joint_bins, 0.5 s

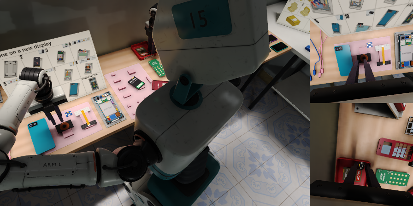R joints 105 44 -120 67 -72 77 -61, 565 -376 843, 0 0 -100, -98 20 0, 31. L joints 117 58 -115 107 -77 84 -147, 438 295 899, 0 0 -100, -21 -98 0, 18. Torso joints 288. Base. Camera -91 364 1665, 35 -47 -81, -69 -71 12

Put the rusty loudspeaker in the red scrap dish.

132 128 129 128 128 133 128 62 128 128 128 128 128 128 128 37 128 128 128 128
